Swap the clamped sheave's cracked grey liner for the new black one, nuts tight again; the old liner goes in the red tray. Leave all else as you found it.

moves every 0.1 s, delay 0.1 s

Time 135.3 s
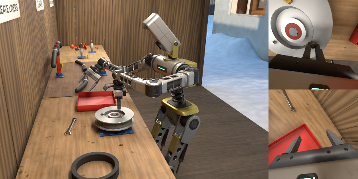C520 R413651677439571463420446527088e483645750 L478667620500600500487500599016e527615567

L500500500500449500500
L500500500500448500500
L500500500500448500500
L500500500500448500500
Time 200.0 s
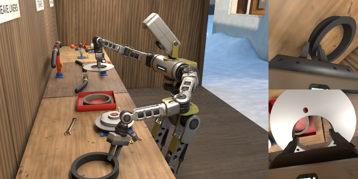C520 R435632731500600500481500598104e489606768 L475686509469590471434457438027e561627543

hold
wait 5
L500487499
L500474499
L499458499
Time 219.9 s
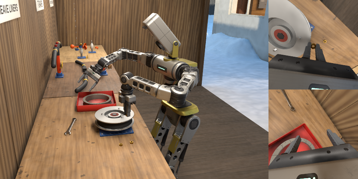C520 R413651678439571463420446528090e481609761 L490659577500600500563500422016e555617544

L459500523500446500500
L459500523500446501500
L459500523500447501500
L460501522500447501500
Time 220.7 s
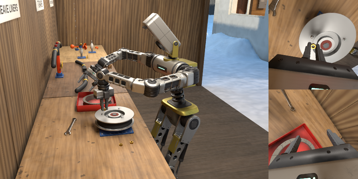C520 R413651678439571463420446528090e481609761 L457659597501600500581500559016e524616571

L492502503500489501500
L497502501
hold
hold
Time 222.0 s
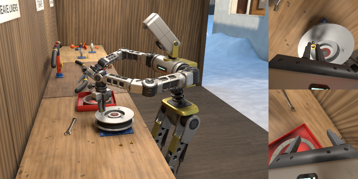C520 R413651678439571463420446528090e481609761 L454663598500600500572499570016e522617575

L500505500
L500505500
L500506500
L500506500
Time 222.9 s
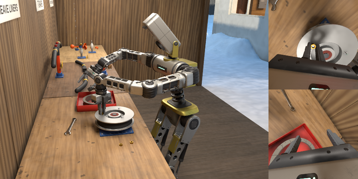C520 R413651678439571463420446528090e481609761 L454667598500600500572500570016e522619575

L501501500500536500500
L501501500500547500500
L501501500500552500500
L501501500500555500500
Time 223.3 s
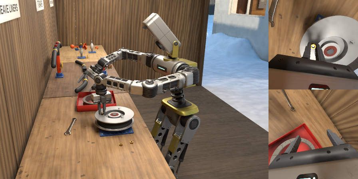C520 R413651678439571463420446528090e481609761 L454667598500600500595500532016e522618575

L501501500500556500500
L501501500500556500500
L501501500500556500500
L501501500500556500500
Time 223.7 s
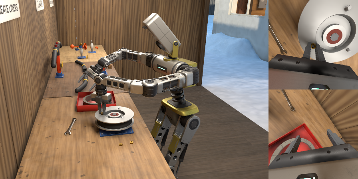C520 R413651678439571463420446528090e481609761 L454667598500600500588500453016e522617575

L500501500500555500500
L500501500500555500500
L500501500500556500500
L500501500500555500500
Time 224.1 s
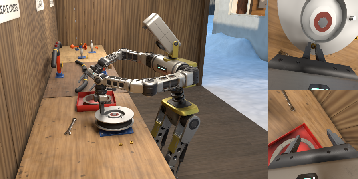C520 R413651678439571463420446528090e481609761 L454667598500600500525500403016e522616575

L500501500500555500500
L500501500501555500500
L500501500501555500500
L500501500500555500500
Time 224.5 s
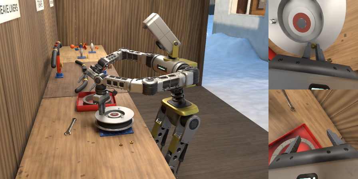C520 R413651678439571463420446528090e481609761 L454667598500600500445500416016e522615575

L500501500500555500500
L500501500500555500500
L501501500500555500500
L501501500501555500500
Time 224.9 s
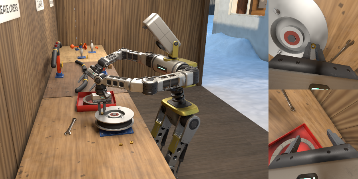C520 R413651678439571463420446528090e481609761 L454667598500600500401500484016e522614575

L501501500500555500500
L501501501500555500500
L501501500500555499500
L501501500500555499500
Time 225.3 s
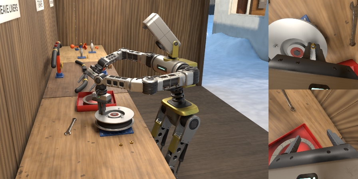C520 R413651678439571463420446528090e481609761 L454667598500600500421500562016e522614574

L501501500500554500500
L501501500500550500500
L501501500500542499510
L501501500500525499509
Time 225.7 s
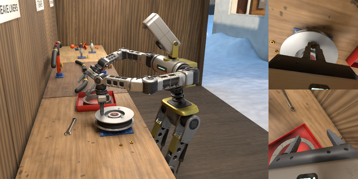C520 R413651678439571463420446528090e481609761 L454667598500600500489500599016e522613574

hold
hold
hold
hold
L500499500500482500500
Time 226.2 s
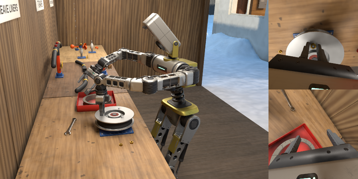C520 R413651678439571463420446528090e481609761 L454667598501600500511500599025e522613575

L500500500500464500500
L500500500500453500500
L500500500500448500500
L500500500500445500500
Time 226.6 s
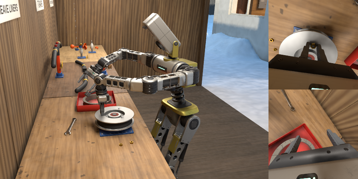C520 R413651678439571463420446528090e481609761 L454667598501600500467500594025e522613575

L500500500500444500500
L500500500500444500500
L500500500499444500500
L500500500500445500500e500505500
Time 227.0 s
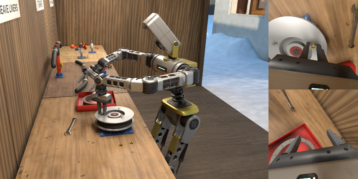C520 R413651678439571463420446528090e481609761 L454667598500600501408500539025e522614574

L500500500500445500500
L500500500500444500500
L500500500500444500500
L500500500500444500500
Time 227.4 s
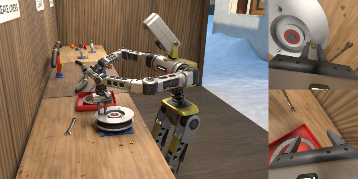C520 R413651678439571463420446528090e481609761 L454667598500600500409500458025e522615575

L500500500500444500500
L500500500500445500500
L500500500500445500500
L500500500500444499500
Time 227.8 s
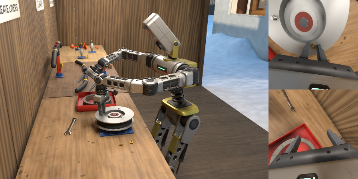C520 R413651678439571463420446528090e481609761 L454667598500600500471500404025e522616574

L500500500500444499500
L500500500500444500500
L500500500500445500500
L500500500500445500500
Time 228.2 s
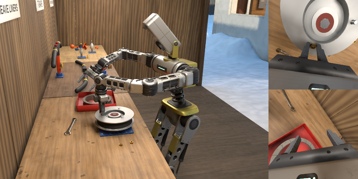C520 R413651678439571463420446528090e481609761 L454667598500600501552500414025e522616575

L500500500499444500500
L500500500499444499500
L500500500500445500500
L500500500500450500500
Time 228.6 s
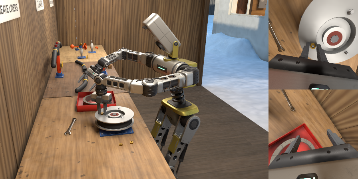C520 R413651678439571463420446528090e481609761 L454667598500600500598500481025e522617575

L500500500500458500500
L500500500500475500500
hold
hold
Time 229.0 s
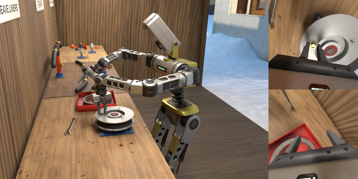C520 R413651678439571463420446528090e481609761 L454667598500600500592500540025e522617575

L500500500500500500483
hold
hold
hold
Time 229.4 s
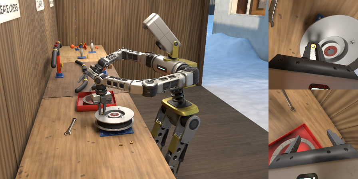C520 R413651678439571463420446528090e481609761 L454667598500600500591500541016e522617575

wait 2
L500500500500518500500
L500500500500536500500
L501500501500545500500
L501500501500549500500
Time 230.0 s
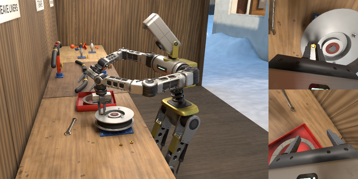C520 R413651678439571463420446528090e481609761 L454667598500600500599500515016e522617575

L501500501500551500500
L501500501500551500500
L501500500500551499500
L501500500500551499500
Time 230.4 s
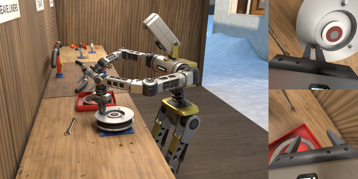C520 R413651678439571463420446528090e481609761 L454667598500600500583500444016e522616575

L501500500500551500500
L501500500500552500500
L501500500500552500500
L501500500500551500500
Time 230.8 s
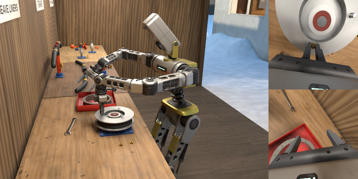C520 R413651678439571463420446528090e481609761 L454667598500600500520500402016e522615575

L501500500500551500500
L501500500500551500500
L501500500500551500500
L501500500500551500500
